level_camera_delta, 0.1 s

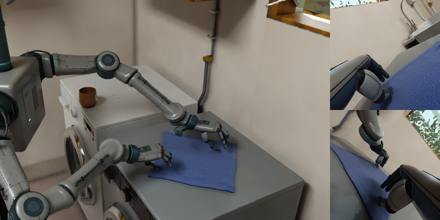R 11 810 1095, 48 85 19, 79 -52 32, 20, tips 15 30 122, 21 65 123, 4 65 123, -12 65 120, -28 67 108. L 242 809 1218, 51 85 -13, -83 53 20, 21, tips 15 -29 122, 21 -65 123, 4 -65 123, -13 -66 119, -28 -68 108. Camera 1693, 1 47 88, 100 -3 0

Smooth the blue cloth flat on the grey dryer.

R501511500500500500499t500500500i500500500m500499500l500500500 L500507499t500500500i500499500m500499500l500500500
